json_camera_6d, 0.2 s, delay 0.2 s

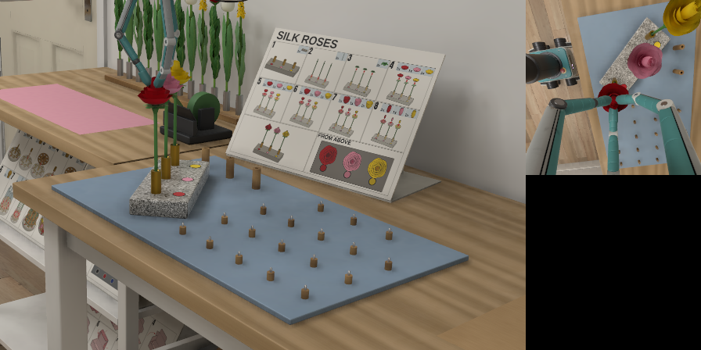R -179 -157 1413, -5 95 30, 100 3 4, 9, tips 0 -10 198, 9 6 198, -10 6 198. Base. Camera 515, 5 -95 -30
{"arm": {"position": [-0.179, -0.157, 1.413], "rotation": [-0.029, -0.299, 0.954, 0.999, 0.035, 0.042], "gripper": 0.009, "thumb": [0.000, -0.010, 0.198], "index": [0.009, 0.006, 0.198], "middle": [-0.010, 0.006, 0.198]}, "base": [0.000, 0.000, 0.000]}

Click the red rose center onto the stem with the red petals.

{"arm": {"position": [-0.179, -0.148, 1.417], "rotation": [-0.029, -0.298, 0.954, 0.999, 0.035, 0.041], "gripper": 0.014, "thumb": [0.000, 0.006, 0.192], "index": [-0.015, -0.007, 0.187], "middle": [0.015, -0.006, 0.186]}, "base": [0.000, 0.000, 0.000]}
